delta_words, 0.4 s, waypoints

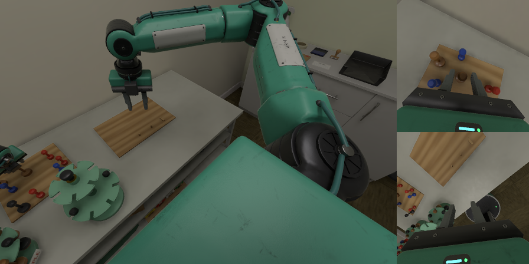R -204 369 413, -11 99 -1, 97 11 20, 39. L -746 597 306, -52 82 25, 42 0 91, 40. Base. Camera 675, 0 78 63, 100 0 0

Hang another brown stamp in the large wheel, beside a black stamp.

R right 0 L right 0 tipaway 0 close 22 B500500500
